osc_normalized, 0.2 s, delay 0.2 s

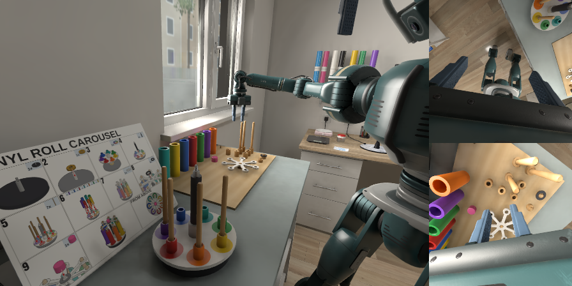R 207 -717 214, 0 0 -100, -100 8 0, 34. L 401 114 503, 0 0 -100, 0 -100 0, 110. Base. Camera 699 343 426, -31 -91 -29, -95 32 4

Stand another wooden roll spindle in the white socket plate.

[-0.042, -0.021, -0.006, -0.008, 0.004, -0.022, 0.38, 0.000, 0.000, 0.000, 0.000, 0.000, 0.000, -1.00, 0.000, 0.000, 0.000]
